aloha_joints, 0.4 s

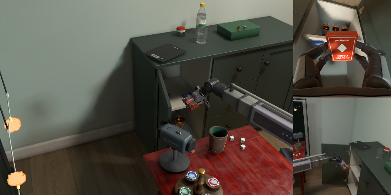R joints 57 62 81 -1 -52 -89, 468 -650 570, 32 -52 -79, 85 53 0, 61, tips 19 -38 146, 18 39 146, -18 39 146, -18 -38 146. Torso joints 435. Camera 822 876 1638, -4 -83 -56, -100 5 -1
[0.995, 0.062, 0.081, -0.013, -0.916, -1.547, 0.48, 0.019, -0.038, 0.146, 0.018, 0.039, 0.146, -0.018, 0.039, 0.146, -0.018, -0.038, 0.146, 0.435]

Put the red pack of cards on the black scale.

[0.995, 0.062, 0.080, -0.013, -0.907, -1.547, 0.36, 0.019, -0.026, 0.144, 0.018, 0.021, 0.143, -0.018, 0.021, 0.143, -0.018, -0.021, 0.143, 0.482]
